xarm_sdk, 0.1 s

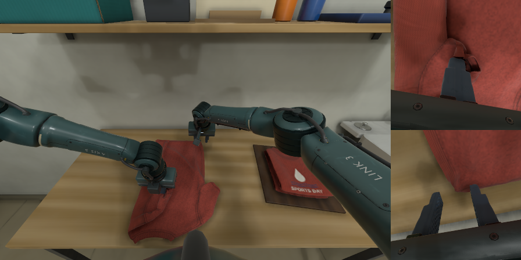R 650 -27 842, 34 -1 -94, 3 100 0, 40. L 398 115 833, 14 0 -99, -7 -100 -1, 0. Base. Head 0 38. Camera 116 0 1318, 79 0 -62, 0 -100 0
right.set_servo_cartesian([650.0, -26.8, 842.5, 179.8, 20.1, 178.3])
right.set_gripper_position(307)
left.set_servo_cartesian([397.7, 115.4, 833.4, -179.6, -8.3, -4.3])
left.set_gripper_position(0)
base.move(0.0, 0.0, 0.0)
head.move(0.1, 38.0)

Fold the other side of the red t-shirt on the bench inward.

right.set_servo_cartesian([650.9, -25.8, 840.5, 179.8, 20.2, 178.4])
left.set_servo_cartesian([398.7, 93.4, 833.4, -179.7, -8.3, -4.3])
left.set_gripper_position(3)
